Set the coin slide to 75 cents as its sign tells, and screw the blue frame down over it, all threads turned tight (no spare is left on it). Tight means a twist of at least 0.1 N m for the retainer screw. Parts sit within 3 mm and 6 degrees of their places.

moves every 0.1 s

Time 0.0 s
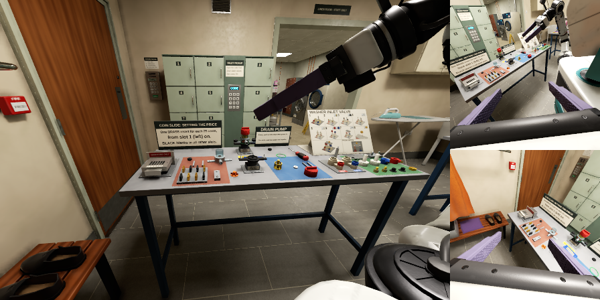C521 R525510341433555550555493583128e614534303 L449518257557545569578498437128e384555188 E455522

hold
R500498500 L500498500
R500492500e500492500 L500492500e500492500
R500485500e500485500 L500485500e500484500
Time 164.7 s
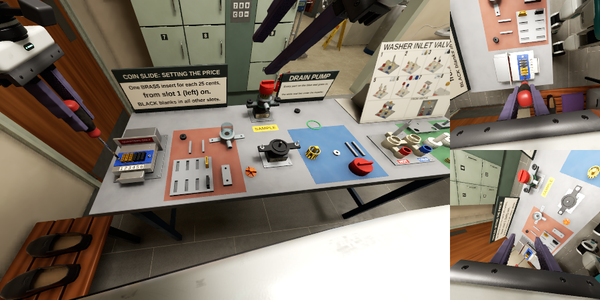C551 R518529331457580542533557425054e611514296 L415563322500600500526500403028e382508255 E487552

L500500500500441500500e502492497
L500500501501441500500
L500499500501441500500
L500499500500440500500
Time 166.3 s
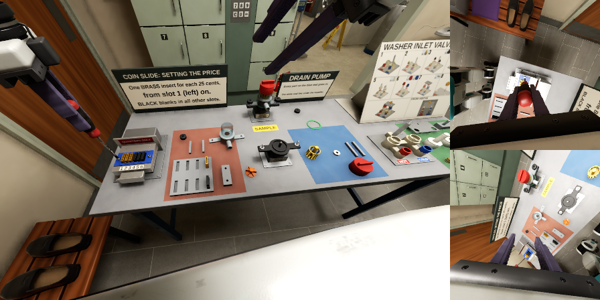C551 R518529330457580542533557425054e611514296 L414563322500600500443500582028e388494252 E487552

L500502500
L500504500500498500500
L500506500
hold
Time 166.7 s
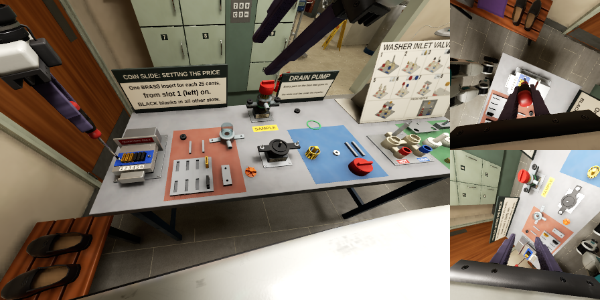C551 R518529331457580542533557425054e611514296 L414564322500600500438500579028e388493252 E487552

hold
hold
L500506501500525500500
L500506501500550500500
L499505501500559499500
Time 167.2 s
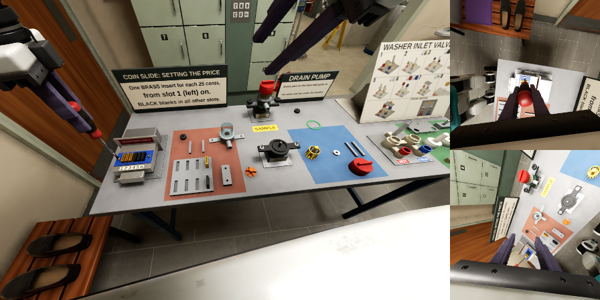C551 R518529331457580542533557425054e611514296 L414564322499600500470500595028e387495252 E487552

L499505501500560499500
L500505501500561500500e495510502
L500505501500561500500e496508501
L500505501500560499500e495509501
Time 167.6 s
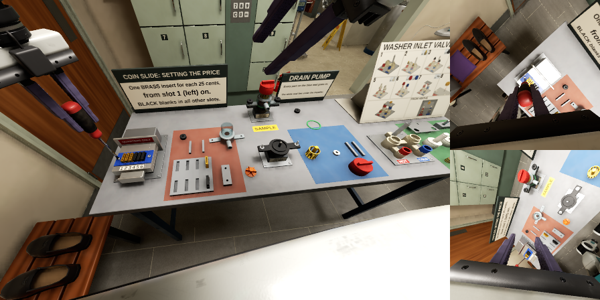C551 R518529331457580542533557425054e611514296 L415564322499600500555501583028e385499253 E487552

L499505501500560499500
L500505500500561499500
L500505500500561499500
L500505500500560500500
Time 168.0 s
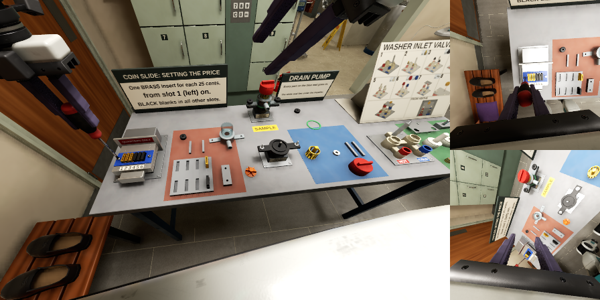C551 R518529331457580542533557425054e611514296 L415564322499600500600501510028e384503254 E487552

L500505500500560499500e496508500
L500505500500561499500e496507499
L500505500500561499500e496508500
L500505501500560499500e496509501
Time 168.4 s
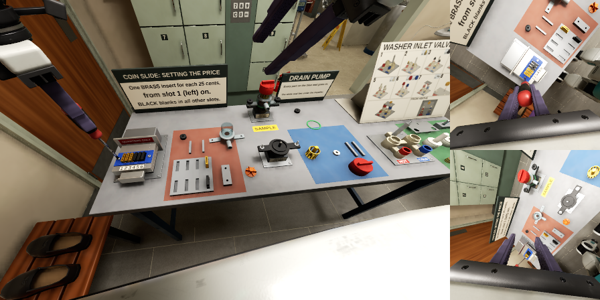C551 R518529331457580542533557425054e611514296 L415564322499600500570501429028e383506255 E487552

L499505501500560499500e496509501
L499505500500561499500e496509500
L500505500500561499500e496509500
L500505500500560499500e497509501
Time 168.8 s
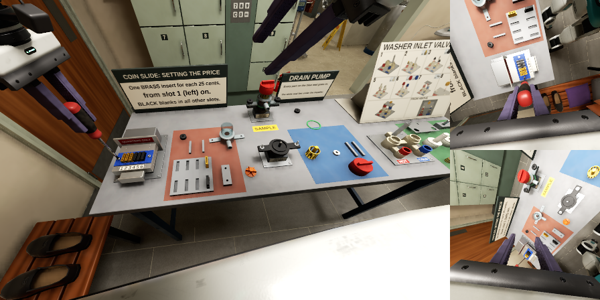C551 R518529331457580542533557425054e611514296 L415564322499600500488500401028e382509255 E487552

L500505501500560499500e497509501
L499505501500561499500e497509501
L499505500500557499500e497507500
L499501500500536499500
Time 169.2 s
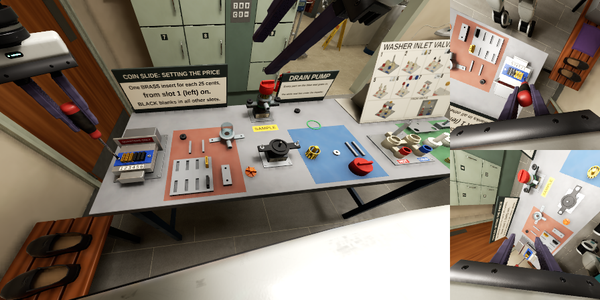C551 R518529331457580542533557425054e611514296 L414564322499600500417500445028e381511256 E487552

L500497501500509500500
L500497501500478500500
L501497500500454500500
L501499499501443500500
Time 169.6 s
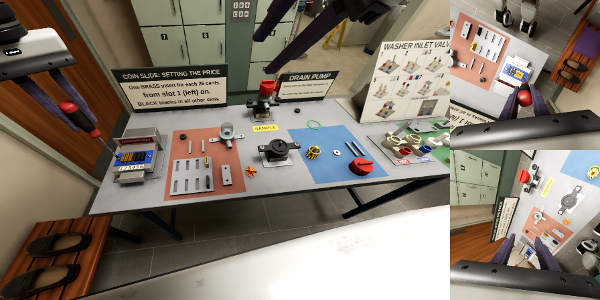C551 R518529330457580542533557425054e611514296 L415563322500600500432499427028e381510256 E487552

L500500500501440500500e501493497
L500500501500440499500
L500499501500441499500
L500500500500441500500e502492498
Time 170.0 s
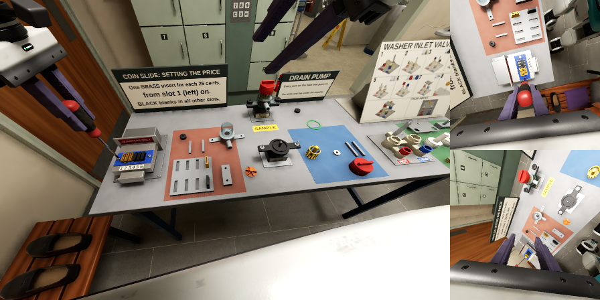C551 R518529330457580542533557425054e611514296 L415563322500600500515500401028e382508255 E487552

L501500500500441500500
L500500500500441500500
L500500501500440500500
L500499501500440501500e503492498
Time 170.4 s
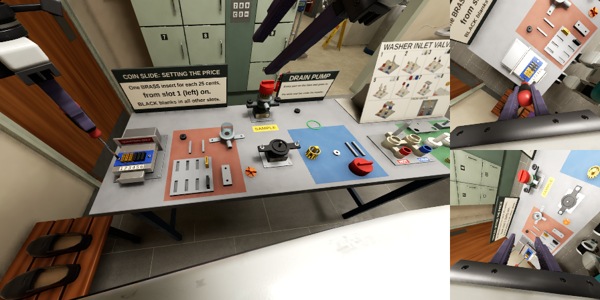C551 R518529330457580542533557425054e611514296 L415564322501600500586499449028e383505254 E487552

L500499500500441501500
L500500500501441500500e503490497
L499500500501440500500
L499500500500440500500
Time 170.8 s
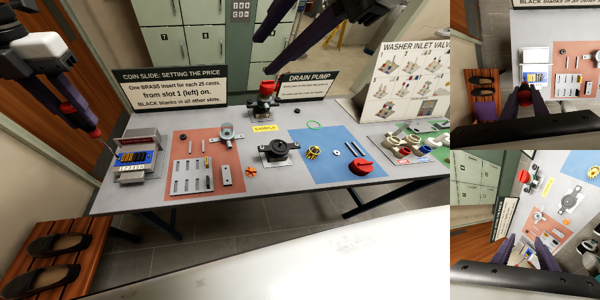C551 R518529330457580542533557425054e611514296 L415564322500600500594500535028e384501253 E487552

L500500500500441500500
L499500500500441500500e505490498
L500499500500441500500
L500499500500440500500
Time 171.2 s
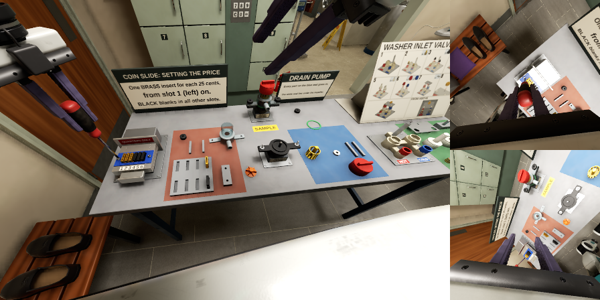C551 R518529331457580542533557425054e611514296 L414564322500600500532500595028e386498252 E487552

L500500499500440500500
L500500499500441500500
L500500499500445500500e502497499
L500500500500465500500
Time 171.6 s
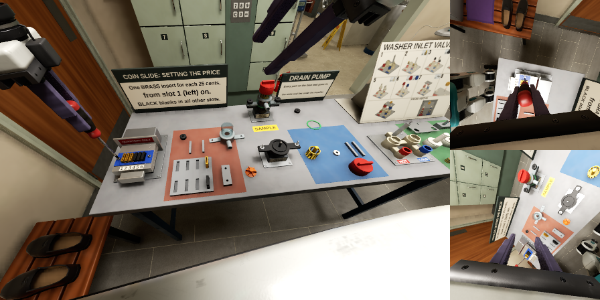C551 R518529331457580542533557425054e611514296 L414564322500600500448500586028e387495252 E487552

L500502500500487500500
L500504500
L500506500
hold
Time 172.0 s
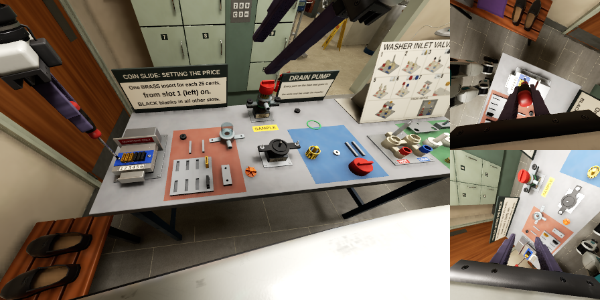C551 R518529331457580542533557425054e611514296 L414564322499600500439499579028e387495252 E487552

L499506501
hold
hold
L500506501500525500500
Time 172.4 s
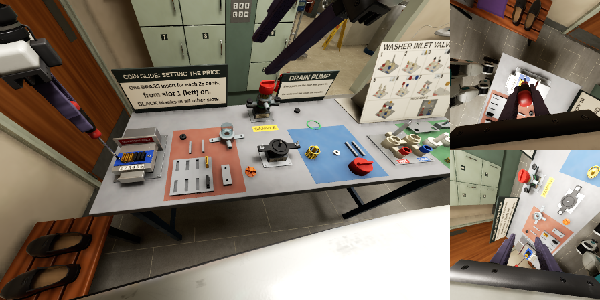C551 R518529331457580542533557425054e611514296 L414564322500600500439500579028e387495252 E487552

L500506501500550500500
L500505501500559499500
L499505501500560499500
L500505501500560499500e495509501
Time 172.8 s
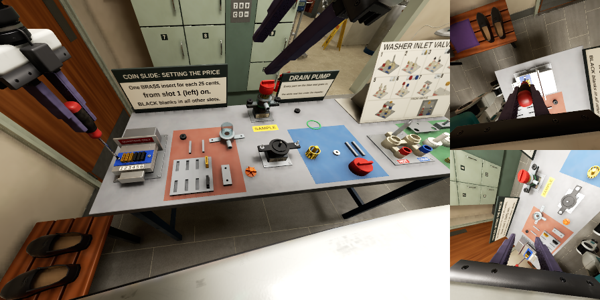C551 R518529331457580542533557425054e611514296 L414564322499600500514500599028e385500254 E487552

L500505501500560499500
L500505501500561500500
L500505501500561499500
L500505500500561499500
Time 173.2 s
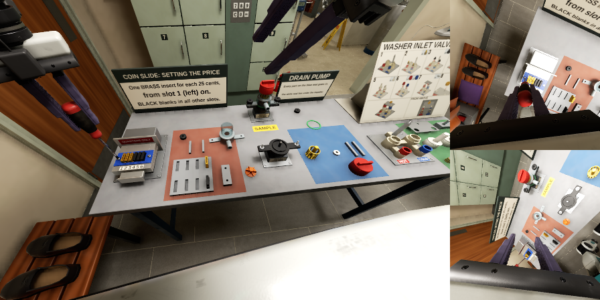C551 R518529331457580542533557425054e611514296 L415564322499600499586501552028e384503255 E487552

L500505500501560499500e495508499
L500505500500560499500e496507499
L500505501500561499500e496508501
L500505501500561499500e496509501
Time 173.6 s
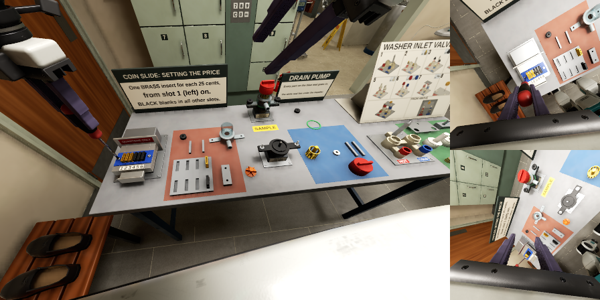C551 R518529330457580542533557425054e611514296 L415565322499600500594501466028e383506255 E487552

L500505500500560499500e496509500
L500505500500560499500e496509500
L500506500500561499500e496509500
L500506500500561499500e496509500
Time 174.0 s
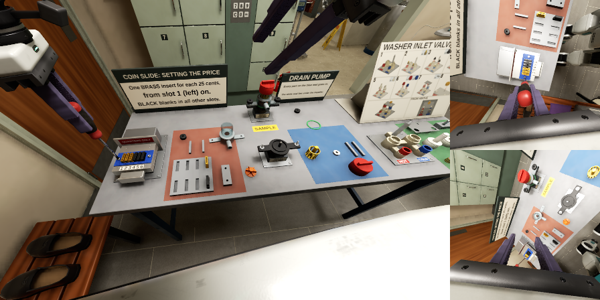C551 R518529331457580542533557425054e611514296 L415564322499600500532500405028e382508256 E487552

L500506500500560499500e496509500
L499506501500560499500e497508501
L499506501500561499500e497508500
L499506501500561499500
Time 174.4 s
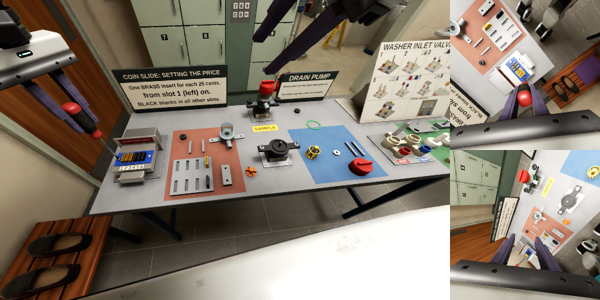C551 R518529331457580542533557425054e611514296 L415564322499600500447500415028e381511256 E487552

L499505501500556499500
L500501501500536499500
L500498501500510499500
L500497500500478500500
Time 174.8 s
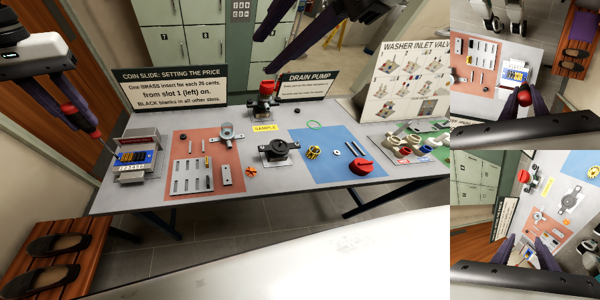C551 R518529330457580542533557425054e611514296 L415564322500600499412499453028e381513257 E487552

L501497500501453500500e501493498
L501499500501443500500
L500500500500441500500
L500500500500441500500e501493497
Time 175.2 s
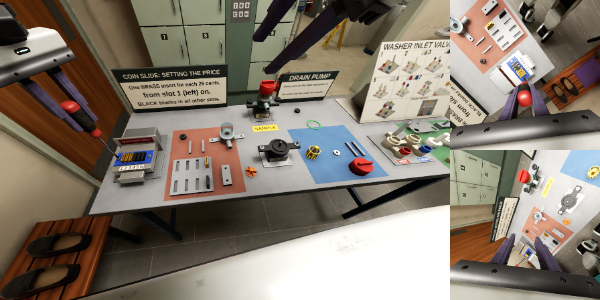C551 R518529330457580542533557425054e611514296 L415564322500600500470500404028e381511256 E487552

L500500500501441500500
L501499500501440500500
L500500501500440500500
L500500501500441500500e503492499
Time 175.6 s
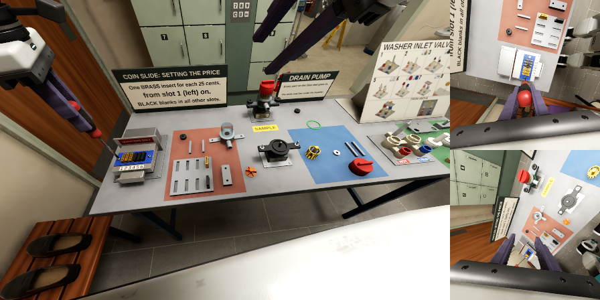C551 R518529330457580542533557425054e611514296 L415564322500600500556500417028e382508255 E487552

L500500501501441500500
L500499500501440500500
L500500500500440500500e503492498
L500500501500441500500
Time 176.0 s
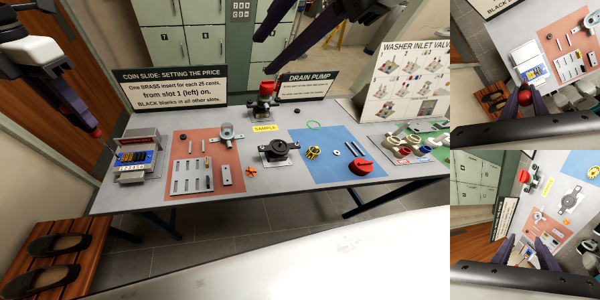C551 R518529330457580542533557425054e611514296 L415564322500600500600500491028e383505254 E487552

L499499501500441500500
L499499500501440500500
L499500499501440500500e503491497
L500500499500441500500
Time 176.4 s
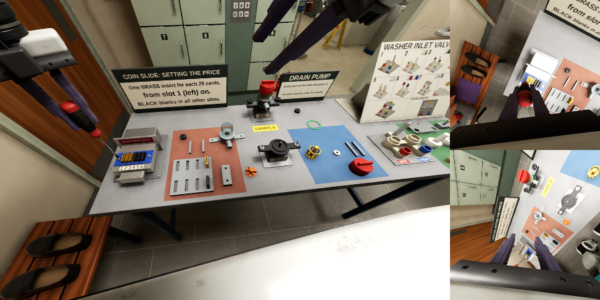C551 R518529330457580542533557425054e611514296 L415564322500600501569500572028e384501253 E487552

L500500500500441500500
L500500500500441500500
L500500500500441500500e505489498
L500499500500440500500
